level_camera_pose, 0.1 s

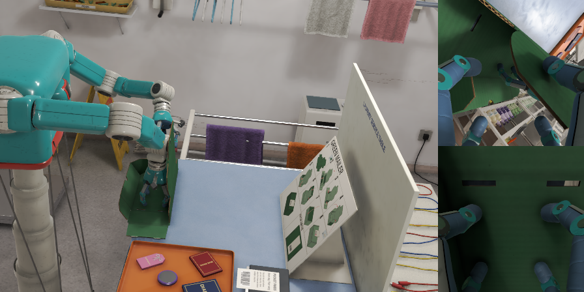R -123 1072 1513, 0 100 0, -70 0 71, 78, tips 0 -45 123, 46 0 123, 0 46 123, -46 0 123. L -123 963 1685, 8 64 -76, 98 -18 -6, 81, tips 0 48 124, 45 0 123, 0 -46 123, -46 0 123. Base. Camera 1087, 4 49 87, 100 -9 0
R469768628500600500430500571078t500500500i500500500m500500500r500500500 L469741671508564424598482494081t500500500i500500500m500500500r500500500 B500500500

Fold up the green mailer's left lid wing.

R469773628501600500430501572075i482500499m500497501r509500500 L478740670507557418600495505074t500492500i501500500
